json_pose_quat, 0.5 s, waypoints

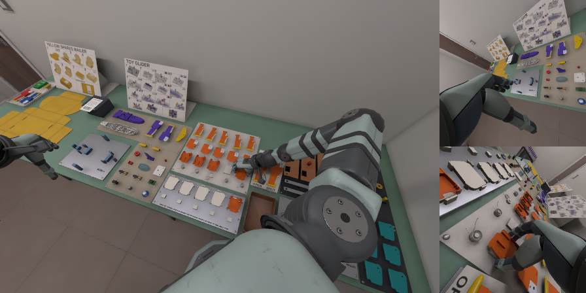R 372 -321 19, 0 0 -100, 82 58 0, 50, tips 12 5 105, 20 68 106, 6 68 105, -8 34 55. L 520 212 389, 0 0 -100, -100 0 0, 81, tips 13 10 103, 18 -89 104, 3 -89 105, -11 -90 102. Base. Head -31 54. Camera 116 -39 750, 50 -30 -81, -52 -85 0
{"right": {"position": [0.372, -0.321, 0.019], "rotation": [0.002, -0.459, -0.889, -0.001], "gripper": 0.050, "thumb": [0.012, 0.005, 0.105], "index": [0.020, 0.068, 0.106], "middle": [0.006, 0.068, 0.105], "ring": [-0.008, 0.034, 0.055]}, "left": {"position": [0.520, 0.212, 0.389], "rotation": [0.000, 0.707, -0.707, -0.001], "gripper": 0.081, "thumb": [0.013, 0.010, 0.103], "index": [0.018, -0.089, 0.104], "middle": [0.003, -0.089, 0.105], "ring": [-0.011, -0.090, 0.102]}, "base": [0.000, 0.000, 0.000], "head": [-0.549, 0.948]}

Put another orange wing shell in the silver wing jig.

{"right": {"position": [0.373, -0.320, 0.024], "gripper": 0.032, "thumb": [0.014, 0.022, 0.103], "index": [0.020, 0.059, 0.104], "middle": [0.006, 0.060, 0.103], "ring": [-0.008, 0.034, 0.051]}}
